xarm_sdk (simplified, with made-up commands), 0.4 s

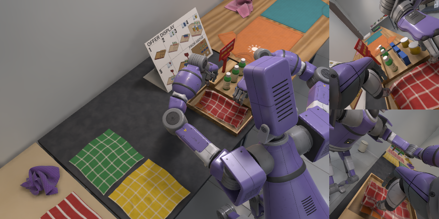R 433 -136 115, -4 11 -99, -33 94 12, 43, tips 15 18 125, 21 76 126, 4 76 126, -13 76 122. L 592 -47 142, 0 0 -100, -38 93 0, 25, tips 15 -27 124, 21 -66 125, 4 -67 125, -13 -67 122. Base. Camera -282 653 1256, 57 -29 -77, -48 -88 -3
right.set_servo_cartesian([433.2, -135.7, 114.5, 173.3, 0.1, -160.7])
right.set_gripper_position(381)
right.move_thumb(15.1, 17.9, 124.5)
right.move_index(21.1, 76.0, 125.7)
right.move_middle(4.3, 75.8, 125.5)
right.move_ring(-12.8, 76.0, 121.5)
left.set_servo_cartesian([591.8, -47.1, 142.4, -180.0, -0.1, -157.9])
left.set_gripper_position(219)
left.move_thumb(14.6, -26.7, 124.4)
left.move_index(20.9, -66.0, 125.4)
left.move_middle(4.2, -66.7, 125.3)
left.move_ring(-12.5, -66.9, 121.7)
base.move(0.0, 0.0, 0.0)

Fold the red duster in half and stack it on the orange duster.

right.set_servo_cartesian([431.2, -140.1, 92.9, 181.9, 0.0, -159.7])
right.set_gripper_position(384)
right.move_thumb(15.3, 18.2, 124.5)
right.move_index(21.1, 76.1, 125.6)
right.move_middle(4.4, 75.9, 125.5)
left.set_gripper_position(218)
left.move_thumb(14.5, -26.8, 124.4)
left.move_index(20.9, -65.9, 125.4)
left.move_middle(3.9, -66.3, 125.3)
left.move_ring(-12.5, -67.1, 121.9)
